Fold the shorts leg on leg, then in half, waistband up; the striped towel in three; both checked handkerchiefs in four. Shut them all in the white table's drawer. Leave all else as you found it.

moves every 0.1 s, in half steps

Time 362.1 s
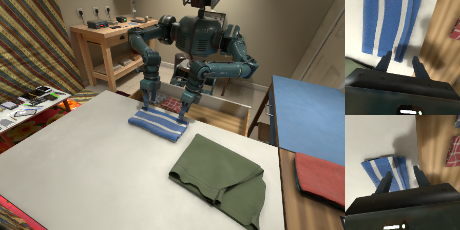C538 R485617419496599491540510591058e459560494 L525617399483598497545511589056e600571440

R499510484 L495510485500502500500
R499508490 L496508489500502500500
R498506494 L497504492
R499504496 L498502494
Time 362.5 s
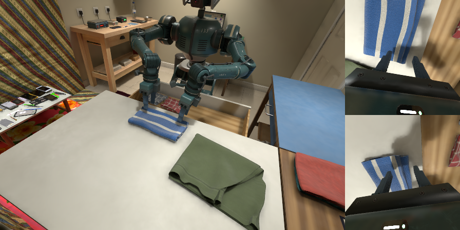C538 R484618417496599490540510591058e462561493 L525618397483598497546510588056e597572440

hold
hold
hold
R499506498 L498506501
R499512496 L497512499
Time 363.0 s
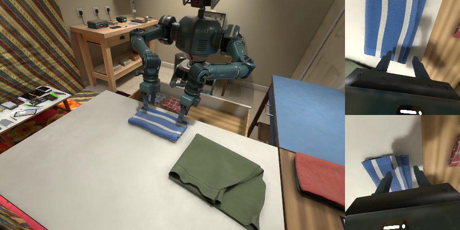C538 R484619417496599490541511591058e462561493 L525619397483598497546511588056e597572440

R499520496 L497522497
R499524496 L496526495
R499526496 L497528497
R499524496 L497526499
